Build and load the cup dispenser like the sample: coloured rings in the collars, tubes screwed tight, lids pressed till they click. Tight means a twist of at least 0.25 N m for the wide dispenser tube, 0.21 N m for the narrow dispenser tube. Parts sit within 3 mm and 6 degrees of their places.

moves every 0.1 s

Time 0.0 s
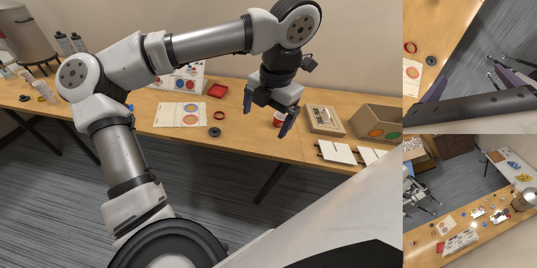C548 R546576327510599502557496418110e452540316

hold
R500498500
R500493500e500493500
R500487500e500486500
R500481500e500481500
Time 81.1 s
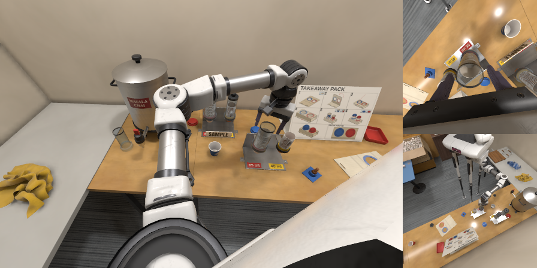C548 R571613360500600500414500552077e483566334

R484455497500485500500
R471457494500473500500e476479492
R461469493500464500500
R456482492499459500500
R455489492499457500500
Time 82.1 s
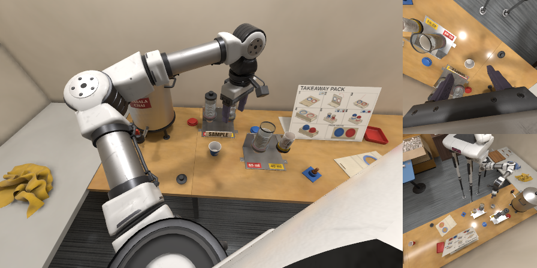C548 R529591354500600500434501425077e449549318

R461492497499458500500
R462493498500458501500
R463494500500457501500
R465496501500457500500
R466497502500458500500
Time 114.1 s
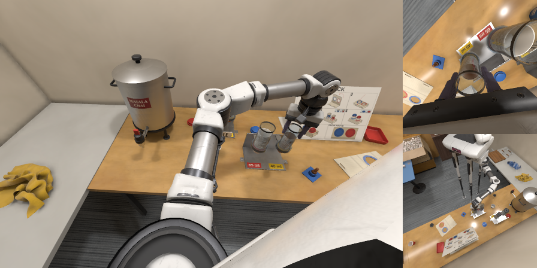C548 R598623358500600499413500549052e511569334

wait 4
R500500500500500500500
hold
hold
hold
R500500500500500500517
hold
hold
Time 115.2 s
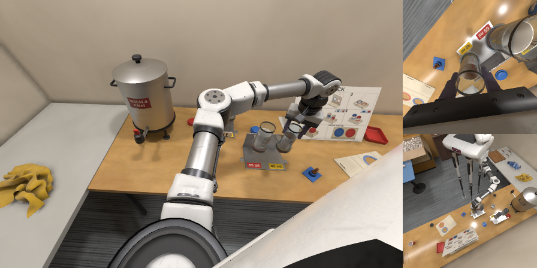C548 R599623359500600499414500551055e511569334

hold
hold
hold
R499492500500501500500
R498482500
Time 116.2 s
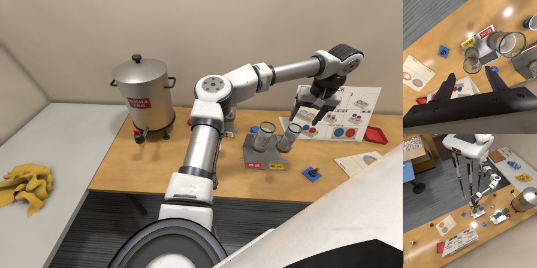C548 R600602357506600505404504529068e510559332

R510495494505462491500
R511504494504461490500
R511504494504461489500
R510503494503461487500
R510503494501462485500
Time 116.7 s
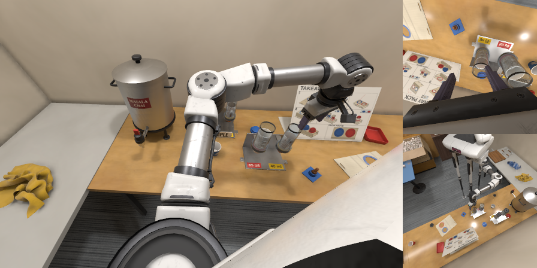C548 R606603354517596520412524460068e506556332

R510504494500463484500
R511504494499463483500e495505502
R511503494498463482500
R510502494497464481500
R510502494496465480500
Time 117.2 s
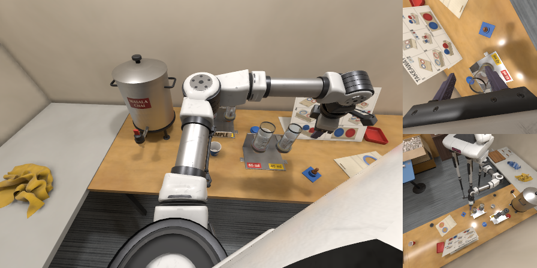C548 R612605351530589533468542415068e503558333

R510503494495467480500
R509503494495472482500
R507502496495477485500
R505501497497483489500
R503500498498489493500
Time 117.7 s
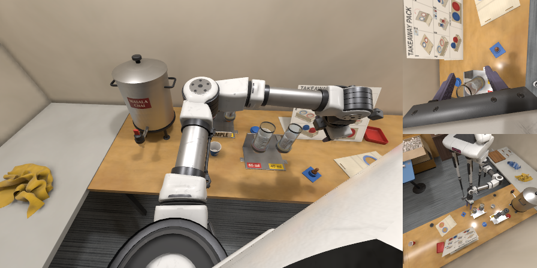C548 R615606348538583542518537409068e503561334

R502500498499495496500
hold
hold
R500500501
hold
hold
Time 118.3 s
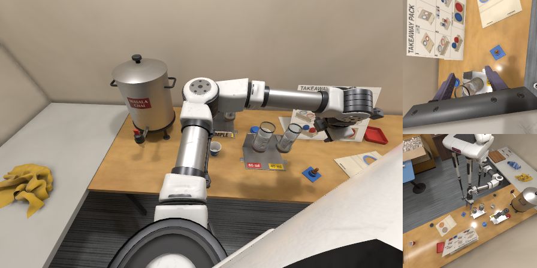C548 R616606348539582542522536409068e503562334

B499499500
B497496498
B493491496
B489486494
B485481492
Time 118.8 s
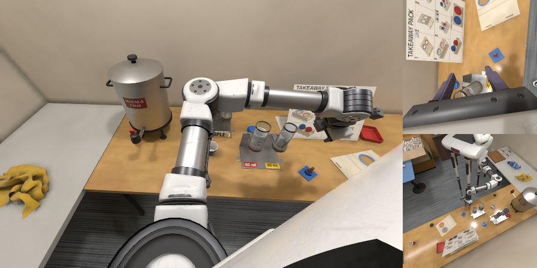C548 R616606348539582542522536409068e503562334

B481477490
B478474488
B475470487
B472467486
B470464484
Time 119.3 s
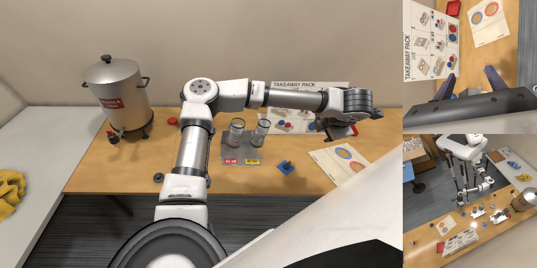C548 R616606348539582542522536409068e503562334

B468461483
B467459482
B465458482
B464458481
B464457481
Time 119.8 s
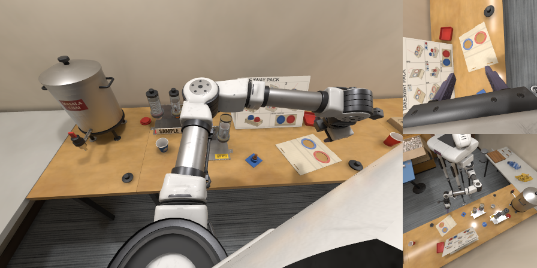C548 R616606348539582542522536409068e503562334

B465457481
B465458482
B466459482
B467461483
B469463484
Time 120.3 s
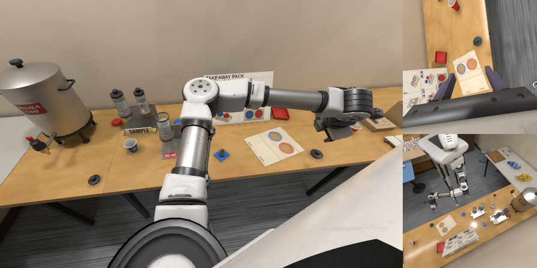C548 R616606348539582542522536409068e506562334

B471465485
B474468486
B477472487
B480476489
R499500500 B483480491
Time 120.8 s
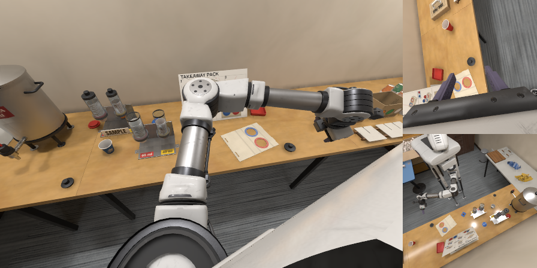C548 R616606348539582542521536409068e502562334

B487484493
B491488495
B495493497
hold
hold
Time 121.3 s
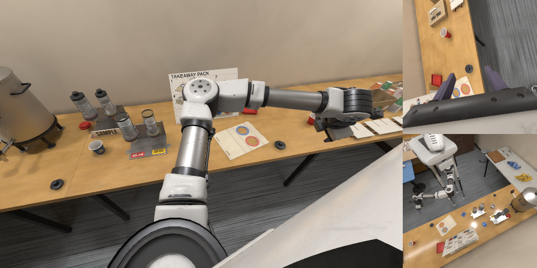C548 R616606348539582542521536409068e502562334

R499506504499498499480
R499514509498495497500
R498523515497492495500
R497530520496490494500
R497538525495487493500
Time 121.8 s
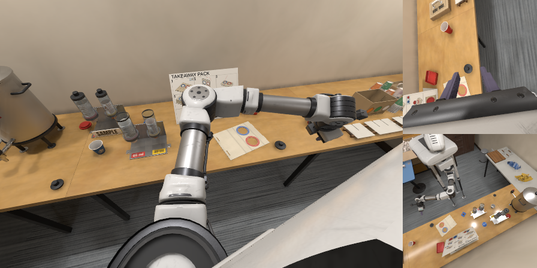C548 R615615354539581543533530411048e501568335

R496544529494485491500
R496547531494484490500
R495547531494483490500
R495546531494484491500
R495543530495485491500
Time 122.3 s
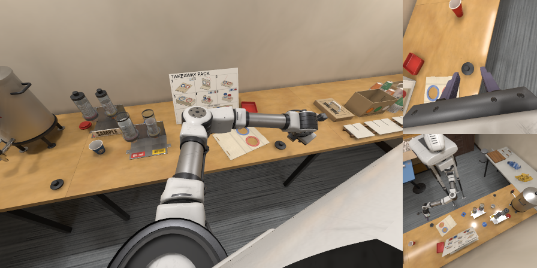C548 R613640371540580545562512423048e499587335

R495537526496487492500
R496530521496490494500
R497521515497493495500
R498513509499495497500
R499506504
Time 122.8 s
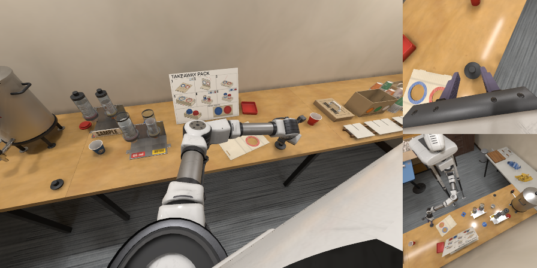C548 R611655381540579547575500434048e499598334

R500502501500499500500
hold
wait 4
R501499500
hold
hold
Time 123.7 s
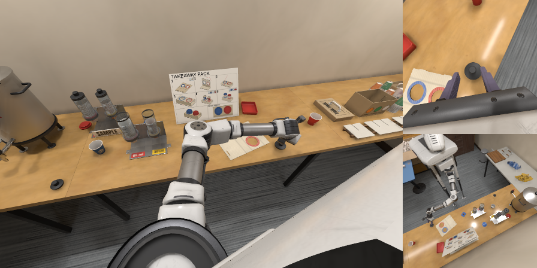C548 R611655381540579547576500435048e499598334

hold
R503509503
R507518505
R509527506
R510529507500501499500
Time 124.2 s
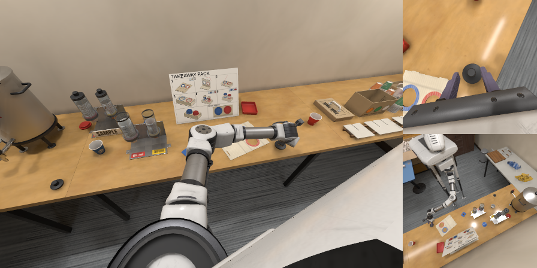C548 R614664384540579547576500435048e503601332

R508526507
R505519506
R502510503
hold
hold
R500500500500500500463
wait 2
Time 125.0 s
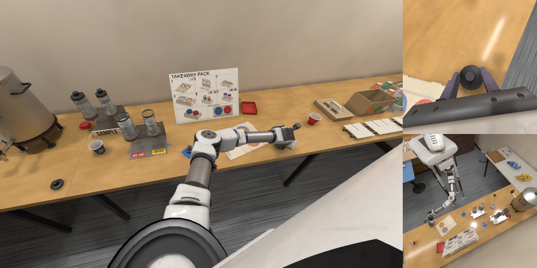C548 R616671385541578547575500434048e507606331

hold
hold
hold
hold
hold
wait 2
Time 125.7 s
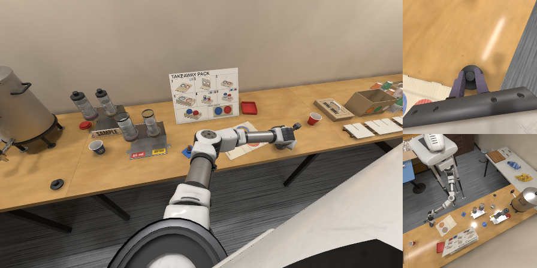C548 R616671385541578547575500434022e507606331

R500490500
R497480499500499500500
R487471494499498500500
R475467487499497500500e469484507
R462463483500496500500e458480507
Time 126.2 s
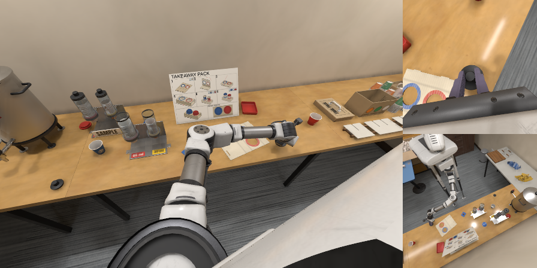C548 R611659383540578547577499436022e500600333

R454462478500495501500e453480504
R451461476499494501500
R450461476499494500500
R450462477500494500500
R450462477500494501500
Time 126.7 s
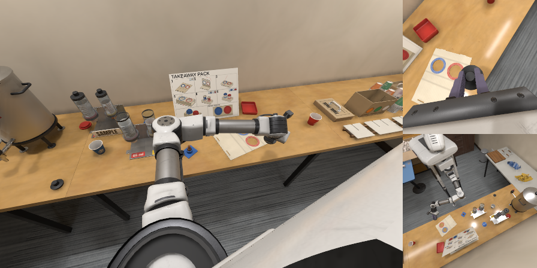C548 R585638371535578552583499445022e474591333

R451461477499493501500
R451461476499493500500
R451461476500494500500
R450461477500494501500
R449462479499493501500
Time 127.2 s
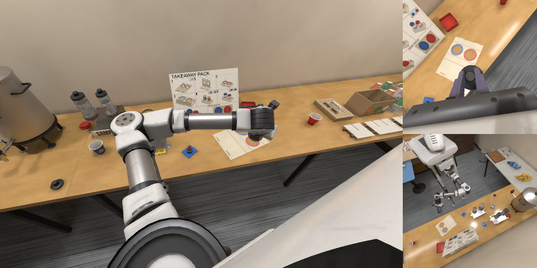C548 R558617358529578555589500454022e451581325

R447463481499492500500
R443467488500490500500
R439471497500488501500
R436477506499485501500
R435482512499483500500
